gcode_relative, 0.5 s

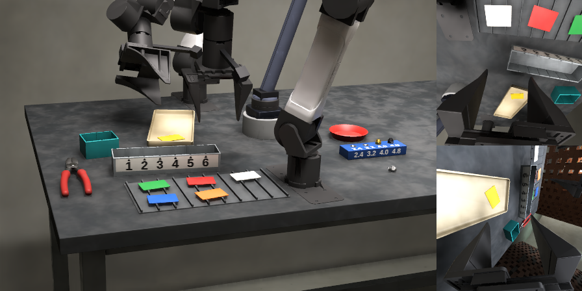R 221 -73 99, 18 79 -59, -8 61 79, 75. L 185 172 108, -2 -10 -99, 98 -18 0, 75. Camera 698 1415 513, -36 -87 -33, -93 37 3

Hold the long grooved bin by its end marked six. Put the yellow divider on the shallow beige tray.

M2
